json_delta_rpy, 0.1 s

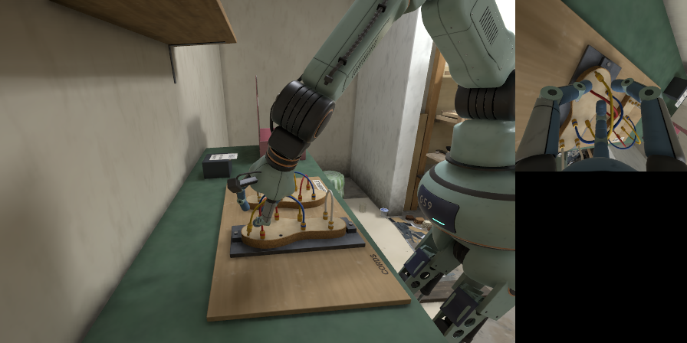R 580 125 115, 31 -36 -88, 0 -93 37, 33, tips 0 -24 147, 22 13 146, -21 12 147. Base. Camera 593 605 393, -4 -93 -36, -100 6 -5

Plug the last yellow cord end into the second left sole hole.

{"arm": {"position": {"x": 2.6, "y": -3.2, "z": -6.9}, "rotation": {"roll": 0.0, "pitch": -0.1, "yaw": -0.3}, "grip": 0.18, "thumb": {"thumb_x": 0.0, "thumb_y": 2.2, "thumb_z": 0.0}, "index": {"index_x": -1.5, "index_y": -0.8, "index_z": 0.0}, "middle": {"middle_x": 1.4, "middle_y": -1.7, "middle_z": 0.0}}}
